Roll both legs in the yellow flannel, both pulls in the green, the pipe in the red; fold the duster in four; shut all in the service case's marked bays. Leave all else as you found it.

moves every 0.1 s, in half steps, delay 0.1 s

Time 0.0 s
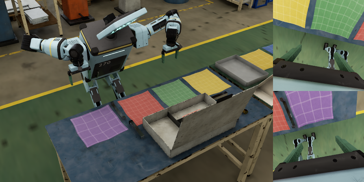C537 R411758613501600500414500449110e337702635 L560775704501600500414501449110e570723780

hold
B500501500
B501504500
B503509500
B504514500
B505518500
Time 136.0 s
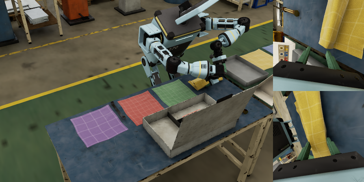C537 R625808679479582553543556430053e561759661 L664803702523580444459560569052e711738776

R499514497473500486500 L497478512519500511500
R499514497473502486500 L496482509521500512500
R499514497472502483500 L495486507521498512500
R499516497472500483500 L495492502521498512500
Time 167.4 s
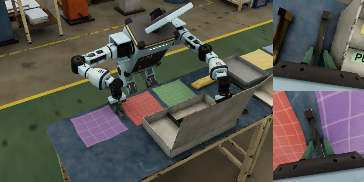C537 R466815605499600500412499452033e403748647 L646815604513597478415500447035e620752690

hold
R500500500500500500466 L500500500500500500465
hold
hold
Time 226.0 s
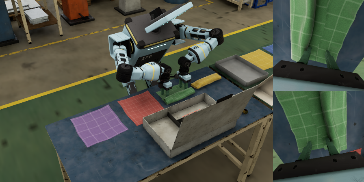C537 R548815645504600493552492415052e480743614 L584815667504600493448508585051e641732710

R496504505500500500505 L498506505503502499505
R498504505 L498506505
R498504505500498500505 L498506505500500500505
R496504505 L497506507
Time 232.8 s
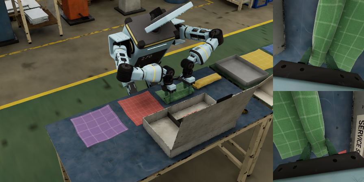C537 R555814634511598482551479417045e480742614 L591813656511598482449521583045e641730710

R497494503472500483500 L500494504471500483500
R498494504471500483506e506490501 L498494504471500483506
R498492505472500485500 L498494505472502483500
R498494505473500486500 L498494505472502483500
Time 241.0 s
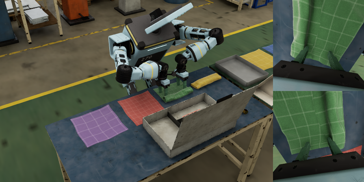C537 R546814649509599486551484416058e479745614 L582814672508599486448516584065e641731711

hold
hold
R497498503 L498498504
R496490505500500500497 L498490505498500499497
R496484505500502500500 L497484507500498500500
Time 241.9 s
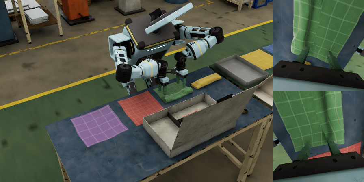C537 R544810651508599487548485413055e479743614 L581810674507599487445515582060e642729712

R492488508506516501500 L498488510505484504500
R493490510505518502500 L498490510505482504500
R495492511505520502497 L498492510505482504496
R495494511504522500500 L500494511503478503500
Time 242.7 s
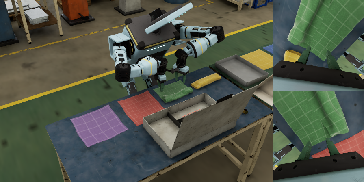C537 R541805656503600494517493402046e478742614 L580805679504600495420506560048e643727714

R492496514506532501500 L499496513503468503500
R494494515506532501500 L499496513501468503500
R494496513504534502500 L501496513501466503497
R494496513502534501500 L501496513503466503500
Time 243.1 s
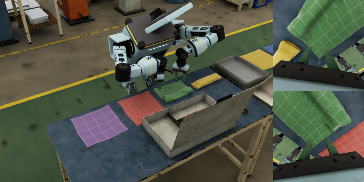C537 R539804658501600497492497400046e478742614 L579804682502600497408503539045e644727716

R492496512504532502497e500494500 L500496511503466503500
R492498512504532502500e502494501 L498498510502466501500
R494498513502532501500e501498498 L499498513502468501497
R494498515503532499500e502500501 L499500513501470503500e500496504
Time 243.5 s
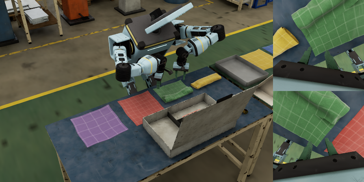C537 R538804661500600499467499405043e478741614 L579804685501600499401501514042e645727717

R494500513502532501497 L498500510501470503500e502492505
R495502511502532501500 L498502510500468500500
R494506513502532501500 L497506512500468500497
R498508514500532500500 L497508512500468500500
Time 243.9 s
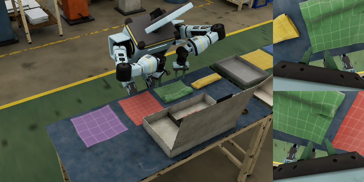C537 R537804664500600500445500416040e479742614 L579804687500600500400500490039e645726718

R499512517500534500496 L496510514500466500500
R499514517500534500500 L495514511500464500500
R500514515500534500500 L495514511500466500497
R499514513500530500500 L497514512500470500500
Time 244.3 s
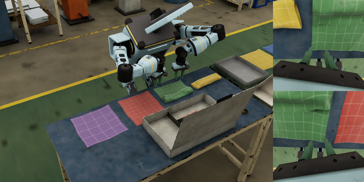C537 R537807668500600500426500433036e482744614 L578807690500600500407500464036e645727717

R499512513500526500500 L499512508500476500500
R500508511500518500500 L498510505500482500500
R499506506500510500500e508498501 L498506504500488500500e497496497
R499504502500506500500
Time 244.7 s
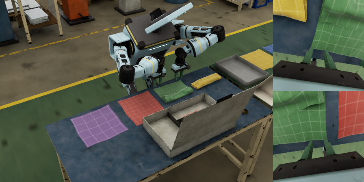C537 R536809670500600500415500447036e484746614 L577809691500600500414500449036e645728717

hold
hold
R502504501 L498504499
R502508501 L497510501
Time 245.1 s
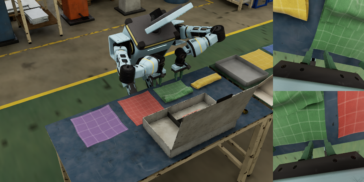C537 R536809670500600500414500448036e484745614 L577809691500600500414500448036e645728717

R499514502 L496514500
R499518502 L493516501
R498518504 L493518501
R499516502 L497518501
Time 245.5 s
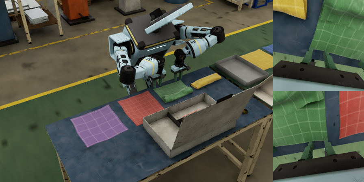C537 R536812671500600500414500448036e484747614 L576812692500600500414500448036e644730715

R500514500 L500514500
R500512500 L500512500
R500508500 L500508500
R500506500 L500506500
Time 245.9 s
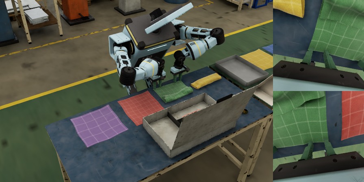C537 R536815671500600500414500448036e485750614 L576815692500600500414500448036e644732714

R500504500500500500497 L500506500500500500497
R500502500500500500508
hold
hold
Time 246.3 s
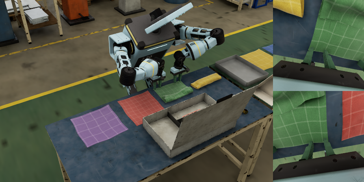C537 R536816671500600500414500448034e485750614 L576815692500600500414500448033e644733714

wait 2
R500502500500500500495 L500504500500500500497
R502502501500500500490 L498504499500500500490
hold
R502502501500500500494 L498504499501500498496
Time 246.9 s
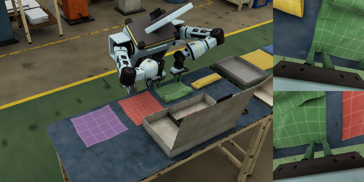C537 R537816671500600500414500448024e485750615 L576815691500600500414499448023e644733713

R504502502
R504502502500500500495 L498504499500500500495
L498504499
R502502501500500500496 L498504499502500501495
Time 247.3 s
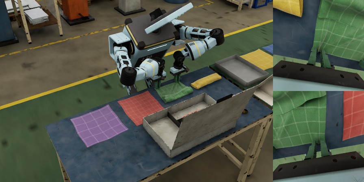C537 R537816671500600500414500448014e486750615 L575815691500600499414500448015e643733713

R504502502 L496504498
R502502501500500500497 L498504499500500500497
R502502501 L498504499
R501502503502500501495 L498504499500498500495
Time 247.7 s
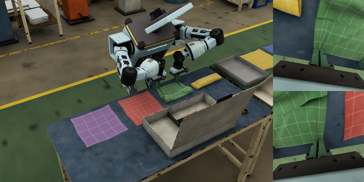C537 R538816671500600499415500448004e487750615 L575815691500600500414500448004e643733712

R503502503 L496504498
hold
hold
hold
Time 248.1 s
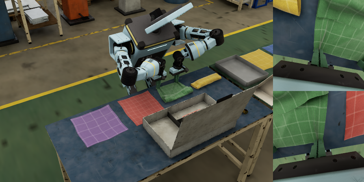C537 R538816672500600500415500448002e487750615 L574815691500600499415499448003e643733712

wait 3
R503494499 L501498498502502501500
R504484495502500501500 L502488496
R506472492504500502500 L503474493504500502500
R505462489504500502500 L506464492505498502500
R505458489505500504500 L507460490505498502500
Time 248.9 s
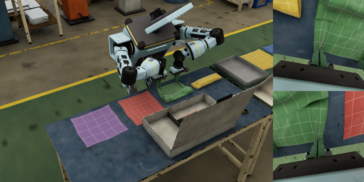C537 R539812671499600502415500448002e486748615 L574813690499600501414500448002e643731713

R508456488505500504500e492468499 L508460488505500502500e504472515
R512456483505500502500 L509460484505500502500
R512458479505500502500 L511460481505500502500
R514458473507500505500 L512462477507500503500
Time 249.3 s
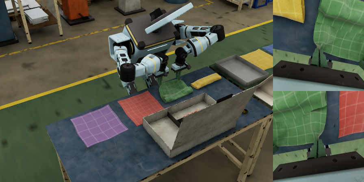C537 R541803668497600505415500448002e484742614 L576804687497600505415500448002e644726716

R517458471507500505500 L514462473507500503500
R518462469507500505500 L516464470507500505500
R519466467507500503500 L516468468507500505500
R521472463505500502500 L519476467507500503500
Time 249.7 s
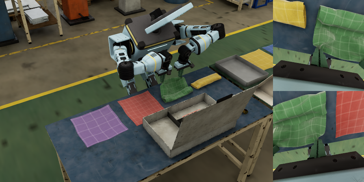C537 R544793662494599510415500448002e483739614 L579795681493599510415500448002e645724718

R521478461505500504500 L520480465507500503500
R523482458507500505500 L521484461505500502500
R526486457507500505500 L522486460505500502500e493498490
R525490459505500502500 L522490460507500503500e490498487
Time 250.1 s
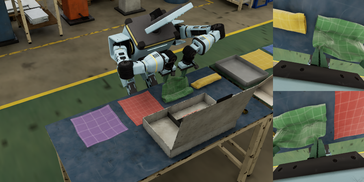C537 R549788652490598516415500448002e484738615 L584790673490598516414500448002e644724716

R523492458505500502500 L521492461507500503500
R523498458505500502500 L519498462505500502500
R524504460507500505500e518500504 L519502462505500502500
R523508462507500505500 L520508465505500504500
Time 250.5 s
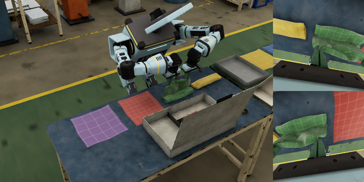C537 R554786644488597520415500448002e486739615 L588789665488597520414500448002e642725714

R521510461505500504500 L519510467507500505500
R520514465505500502500 L518512469507498503500
R519516467505500502500 L516514470505498502500
R516520470505500504500 L514518473505500502500
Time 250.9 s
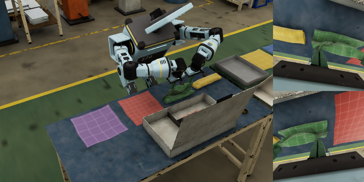C537 R559789636485596525415500448002e490740616 L593791658484596525415500448002e640729709

R517522472505500504500 L513520475505500502500
R516526474505500502500 L513524475505500502500
R513530475505500502500 L512528477505500502500
R509534480505500502500 L508528482505500504500e489516486
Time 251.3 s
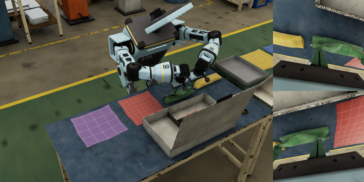C537 R562793630482594529415500448002e495744617 L596795652482594529415500448002e637734705

R508534488 L505530489
R502536495 L502532495
R501540498 L500536500
R500542500 L500536500
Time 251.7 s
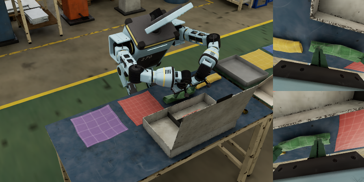C537 R564802627481593532415500448002e498749618 L597803649480593532415500448002e635739702

R502540501e504514502 L500536500
R500532500 L500530500
R500522500 L500520500
R500512500 L500512500
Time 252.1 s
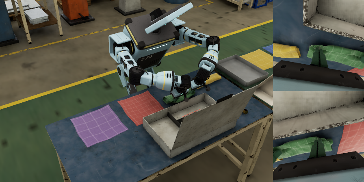C537 R564809627481593532415500448002e498752618 L597809649480593531415500448002e635742702

hold
hold
hold
hold
R500500500500500500510 L500500500500500500510
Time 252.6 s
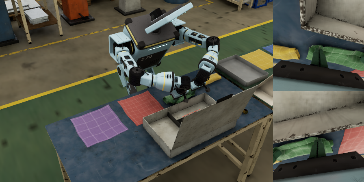C537 R564811627481593532415500448002e498753618 L597811649480593531415500448002e635743702

R499502497500500500516 L502502501500500500516
R497502497498500499500 L504504502498500499500
R497504497498500499508 L504504500498500499508
R497502497496500498500 L504502500497500497500
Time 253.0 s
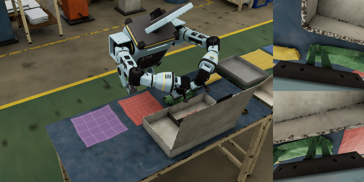C537 R564811626481593531415500448024e498753618 L598811650481593531415500448025e635743702

R498502495496500498503 L505502498497500497500
R499498493495500498500 L509498495495500498500
R500496489493500495500 L510496493493500497504
R502490486492500494500 L511490490492500494500
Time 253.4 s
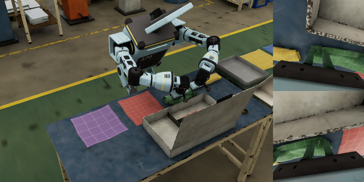C537 R563811625483595527415500448029e496752617 L600811649483595527415500448030e636742703

R505486485492500494503 L512488488492500494500
R504484486490502493500 L512484488489500495500
R501482487490502493500 L512482492489500495504e507476510
R494474489488500492500 L511474496488500492500
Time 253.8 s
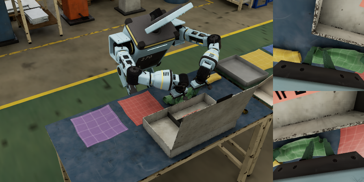C537 R564808621488597520414500449032e494749617 L602808646487597520415499448034e637738705

R491466491486498492503 L509468500486500492500
R487460494486500492500 L510460502486500492500
R487458494486500492500e472466494 L510458502486500492500
R489464495489500495500 L508464501488500492500
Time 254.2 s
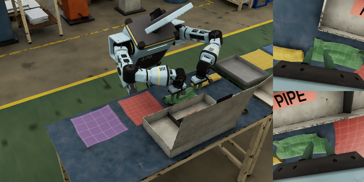C537 R562801620494599511414500448035e489746615 L604801647493599511415500448034e640733708

R491474496493500497500 L506474501492500494503
R495488498 L503488499
R498494499498500499500 L501496498
R500500500 L500500500
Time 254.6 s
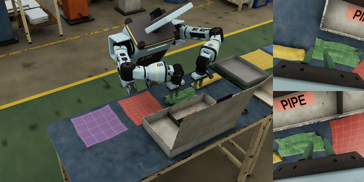C537 R560796619496600506415500448035e485741615 L605796646496600506415500448034e641729711

L500500500500500500503
L500500500500500500503
hold
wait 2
R502500501 L513496499498502499500
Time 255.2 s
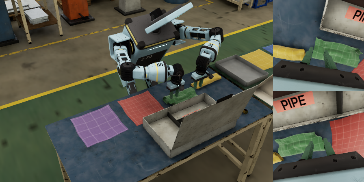C537 R560796619496600506415500448035e485741615 L605796646496600506415500448037e641729711

R503498499498500499503 L529492498495502498503
R503498497496500498500 L551488494491502496500
R505498498497500497500 L566484490488504492504
R505498498497500497500 L578480487486506492500e520492533
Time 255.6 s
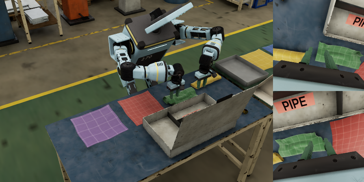C537 R561796619497600504415500448038e485741615 L615793645500600500414500450044e644729715

R505496498495500498500 L583480485484506491500e520490535
R505496498495500498500 L583486485486506492500e517496530
R505498498496500498500 L576490481488506492503
R503500497498500499500 L570498476487506494500
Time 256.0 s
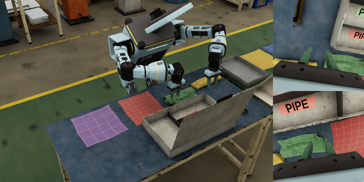C537 R562795618499600501414500448038e485740615 L631790643505599490412500453047e647728721

R501500498498500499500 L566506475489506495500
L567512468489506495500
L568518465489506495500
L569522463489506495500e498520486
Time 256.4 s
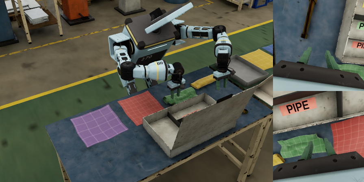C537 R562795618500600500414500448038e485740615 L646792636508598481410499457047e649731722

L570524461489504495503e495518487
R500500500 L565526463491504496500
L559526465491506496500
L550524467493506497500
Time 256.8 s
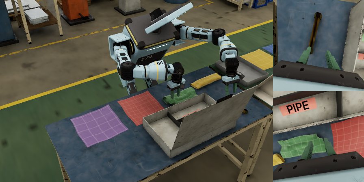C537 R562795618500600500414500448038e485740615 L663798628510596473408499462050e648738718

L543520473493504497500
L529514480
L519508487
L508502492498500499500
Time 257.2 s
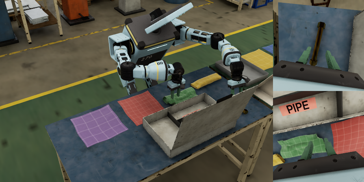C537 R562795618500600500414500448038e485740615 L670801623511595470407499463050e645742713

L503502499
hold
hold
L501506498501500498497
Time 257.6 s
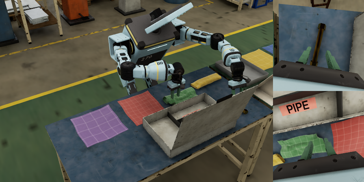C537 R562795618500600500414500448038e485740615 L670802623511595470407499463050e645742714

L502514495500500500495
L503522493500500500500
L506526492500500500497
L507528490
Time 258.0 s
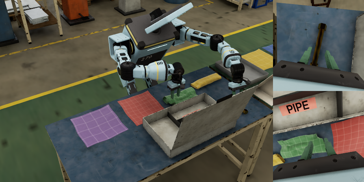C537 R562795618500600500414500448038e485740615 L671805622512595470407500463042e644744712

L504528491
L503524493
L503520493500500500496
L503518493
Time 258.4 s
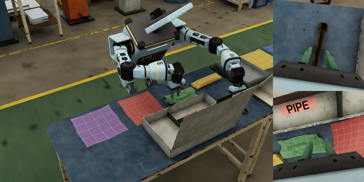C537 R562795618500600500414500448038e485740615 L672811620512595470407500463038e642748709

L502518495
L502514496
L502508496
hold
